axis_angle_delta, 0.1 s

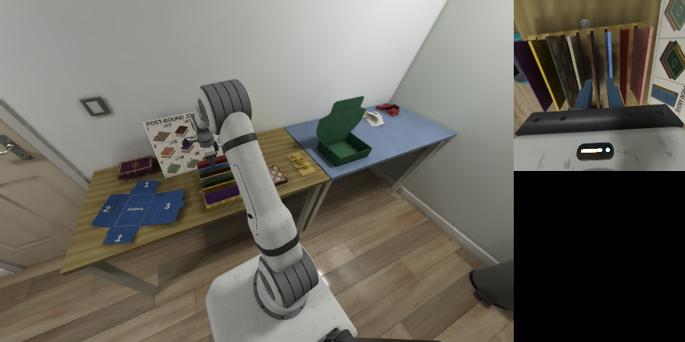R 650 34 163, -1 0 -100, 100 -9 -1, 23. Base. Camera -5 114 758, 61 -31 -72, -45 -89 0

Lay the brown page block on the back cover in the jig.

position: -0.3 -0.1 -0.3; rotation: 0.31 -0.38 0.87 0.1
base: 0.0 0.0 0.0
